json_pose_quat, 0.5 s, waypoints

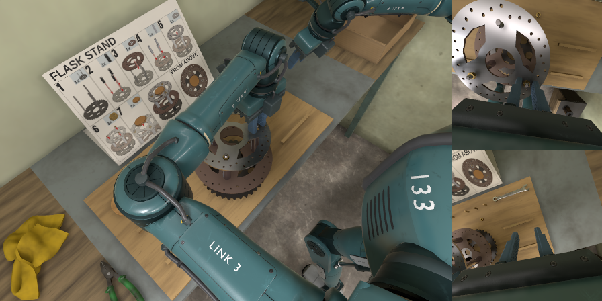R 460 -272 212, 37 -3 -93, -10 -99 -1, 32. L 414 -55 191, -1 0 -100, -8 -100 0, 21. Base. Camera 186 280 724, 38 -37 -85, -74 -67 -3
{"right": {"position": [0.460, -0.272, 0.212], "rotation": [0.007, 0.981, -0.051, 0.189], "gripper": 0.032}, "left": {"position": [0.414, -0.055, 0.191], "rotation": [0.001, -0.999, 0.039, 0.004], "gripper": 0.021}, "base": [0.000, 0.000, 0.000]}

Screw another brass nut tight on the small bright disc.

{"right": {"position": [0.460, -0.272, 0.213]}, "left": {"rotation": [0.004, -0.865, -0.502, 0.003]}}
